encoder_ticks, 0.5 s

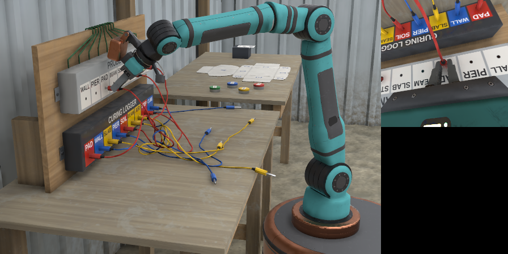R joints -26 7 89 -36 52 55, 816 251 254, 69 -19 -70, 26 97 0, 15. Camera 595 1914 637, -1 -95 -30, -100 1 -1
1754,2127,3060,1636,2644,2674,15

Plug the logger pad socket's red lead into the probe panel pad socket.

1765,2140,3048,1639,2632,2664,7
